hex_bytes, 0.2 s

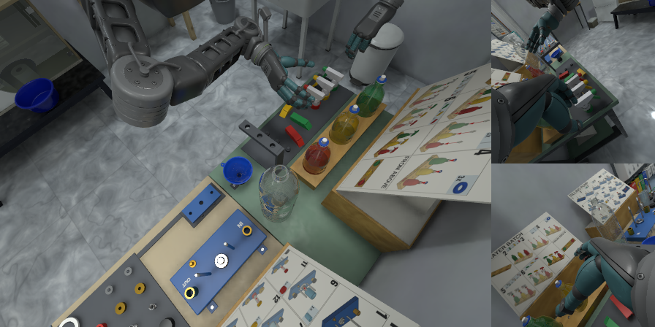R 127 478 448, 93 33 -13, -14 0 -99, 96, tips 15 -15 121, 21 109 122, 4 110 123, -13 110 120. L 317 576 665, -1 100 0, 75 0 66, 36, tips 15 -21 124, 23 -72 125, 6 -72 125, -10 -40 66. Base. Camera 710, -8 91 41, 100 9 0

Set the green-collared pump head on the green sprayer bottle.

800800800800800800000800800800800800800800800800800800800800800800800800800A01800800800800800800800800800800800800813A07801
